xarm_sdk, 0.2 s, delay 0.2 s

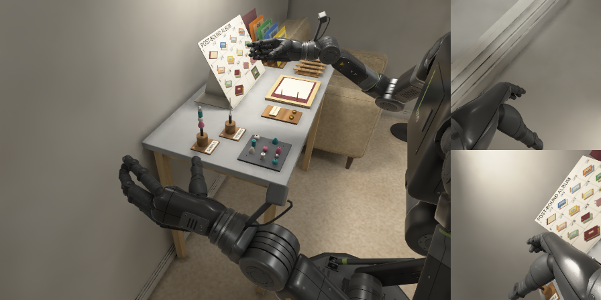R 523 -239 310, 55 84 1, 83 -55 -8, 94, tips 15 -12 123, 19 105 124, 4 88 124, -13 96 123, -28 100 104. L 474 361 337, 76 -65 5, -60 -73 -32, 96, tips 15 12 123, 21 -106 124, 4 -106 125, -13 -107 122, -28 -104 102. Base. Camera 221 640 662, 34 -69 -64, -90 -43 -2
right.set_servo_cartesian([523.0, -239.3, 310.3, -82.0, -85.4, -41.3])
right.set_gripper_position(830)
right.move_thumb(15.0, -12.0, 123.1)
right.move_index(19.0, 105.5, 124.2)
right.move_middle(3.8, 88.0, 124.0)
right.move_ring(-12.6, 96.1, 122.7)
right.move_little(-27.9, 100.5, 104.3)
left.set_servo_cartesian([473.7, 361.4, 336.5, -81.7, -71.0, -138.2])
left.set_gripper_position(850)
left.move_thumb(15.0, 12.0, 123.1)
left.move_index(21.1, -105.6, 124.2)
left.move_middle(4.0, -106.2, 125.3)
left.move_ring(-12.6, -106.9, 121.5)
left.move_little(-28.2, -104.4, 102.2)
base.move(0.0, 0.0, 0.0)

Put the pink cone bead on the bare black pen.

right.set_servo_cartesian([523.0, -239.4, 310.3, -82.0, -85.4, -41.2])
right.set_gripper_position(633)
right.move_index(15.6, 105.6, 124.2)
right.move_middle(6.5, 43.4, 74.4)
right.move_ring(-9.4, 40.3, 67.5)
right.move_little(-21.7, 39.1, 61.1)
left.set_servo_cartesian([473.7, 361.3, 336.5, -81.8, -71.0, -138.1])
